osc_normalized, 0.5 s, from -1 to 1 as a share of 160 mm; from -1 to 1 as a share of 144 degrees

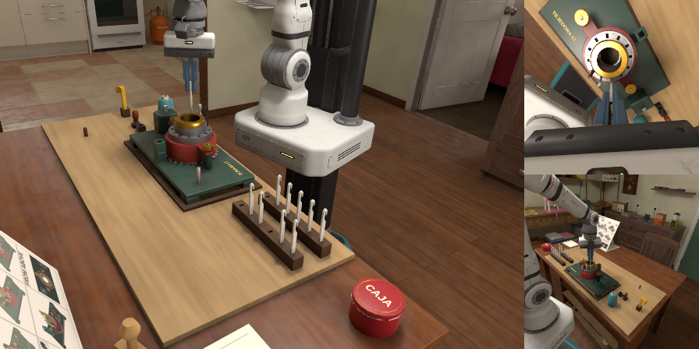R 386 -31 196, 0 0 -100, 71 -71 0, 3. Camera 1035 734 527, -67 -55 -49, -65 75 5

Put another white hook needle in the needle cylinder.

[0.001, 0.001, -0.195, 0.000, 0.000, 0.000, 1.00]
